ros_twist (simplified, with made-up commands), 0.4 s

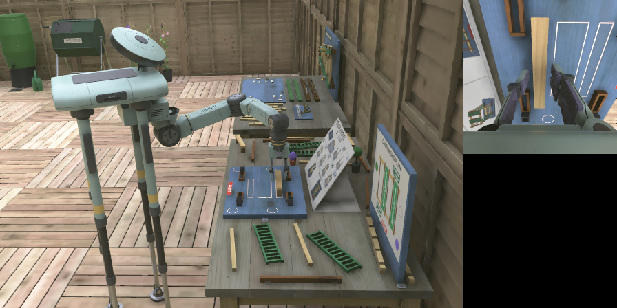R 612 -386 78, 0 0 -100, -91 41 0, 41. Base. Camera -194 -2021 962, 31 86 -39, 93 -36 -4

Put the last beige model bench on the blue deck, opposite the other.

twist: {linear: {x: 0.009, y: 0.124, z: 0.067}, angular: {x: 0.00, y: 0.00, z: 0.04}}
gripper: {position: 0.049}
cmd_vel: {linear: {x: 0.000, y: 0.000}, angular: {z: 0.000}}
